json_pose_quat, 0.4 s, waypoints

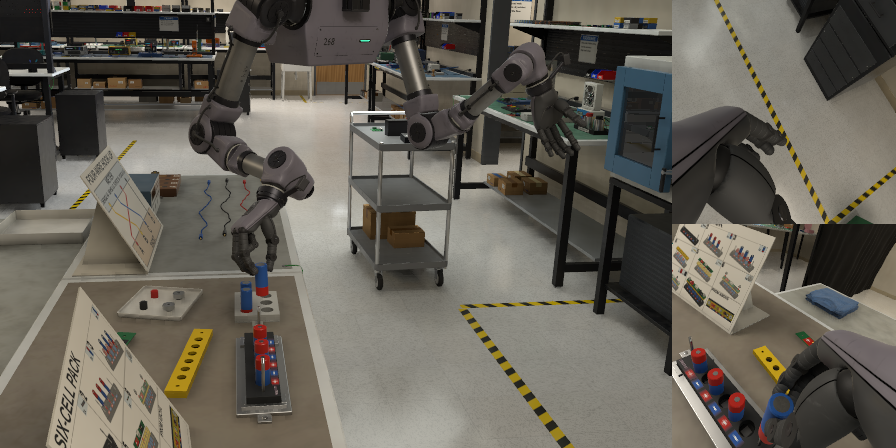R 289 -436 173, 36 -6 -93, -18 -98 0, 19, tips 15 30 124, 22 65 125, 5 64 126, -12 43 56, -28 40 51. L 526 349 389, 81 -4 -58, 45 -61 66, 96, tips 15 12 123, 26 -105 124, 5 -106 125, -16 -106 122, -40 -102 103. Base. Camera 1371 -1272 672, -69 67 -29, 69 72 2
{"right": {"position": [0.289, -0.436, 0.173], "rotation": [0.015, 0.978, -0.088, 0.187], "gripper": 0.019, "thumb": [0.015, 0.030, 0.124], "index": [0.022, 0.065, 0.125], "middle": [0.005, 0.064, 0.126], "ring": [-0.012, 0.043, 0.056], "little": [-0.028, 0.040, 0.051]}, "left": {"position": [0.526, 0.349, 0.389], "rotation": [0.218, 0.802, 0.386, 0.401], "gripper": 0.096, "thumb": [0.015, 0.012, 0.123], "index": [0.026, -0.105, 0.124], "middle": [0.005, -0.106, 0.125], "ring": [-0.016, -0.106, 0.122], "little": [-0.040, -0.102, 0.103]}, "base": [0.000, 0.000, 0.000]}

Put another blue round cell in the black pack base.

{"right": {"position": [0.321, -0.467, 0.112], "rotation": [0.037, 0.966, -0.177, 0.183], "gripper": 0.005, "thumb": [0.016, 0.041, 0.121], "index": [0.022, 0.060, 0.124], "middle": [0.005, 0.058, 0.124], "ring": [-0.012, 0.042, 0.056], "little": [-0.027, 0.040, 0.051]}, "left": {"position": [0.526, 0.349, 0.388]}}
